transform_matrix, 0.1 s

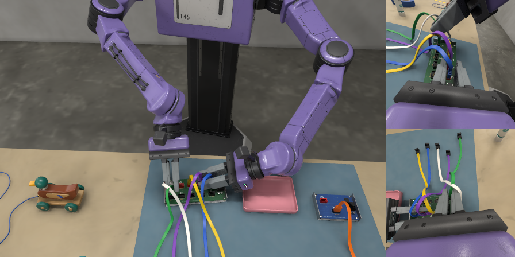R 707 55 867, 61 21 -76, 32 -95 0, 10. L 645 122 829, 23 -88 -41, -97 -25 1, 23. Camera 1125 213 1531, -67 -17 -72, -24 97 -1
right matrix: 0.722 0.323 0.612 0.707 0.244 -0.946 0.212 0.055 0.647 -0.004 -0.762 0.867; gripper: 0.010
left matrix: 0.114 -0.968 0.226 0.645 -0.394 -0.252 -0.884 0.122 0.912 0.011 -0.410 0.829; gripper: 0.023

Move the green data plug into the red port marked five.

right matrix: 0.724 0.324 0.608 0.699 0.247 -0.946 0.210 0.061 0.644 -0.002 -0.765 0.864; gripper: 0.000
left matrix: 0.135 -0.967 0.214 0.645 -0.417 -0.252 -0.873 0.123 0.899 0.029 -0.438 0.813
